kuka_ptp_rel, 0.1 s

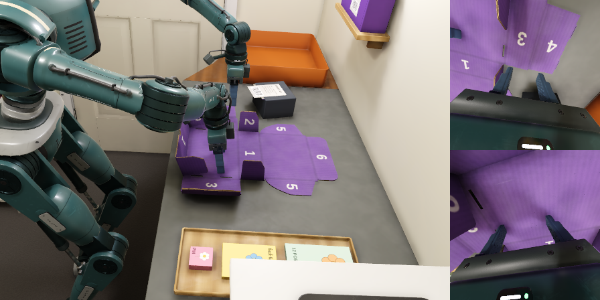R joints 82 20 -111 89 73 -64 79, 478 -67 16, 15 -1 -99, 6 100 0, 82. L joints 86 33 -103 82 92 -71 46, 521 160 82, 0 -8 -100, 4 100 -8, 50. Torso joints 396. Base. Camera 399 -955 738, 8 79 -61, 100 -5 7

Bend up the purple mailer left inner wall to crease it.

R: GRIP(81.8)
L: PTP_REL {A1 -0.94, A2 2.70, A3 -0.74, A4 2.78, A5 -1.60, A6 1.16, A7 0.45}
L: GRIP(56.2)
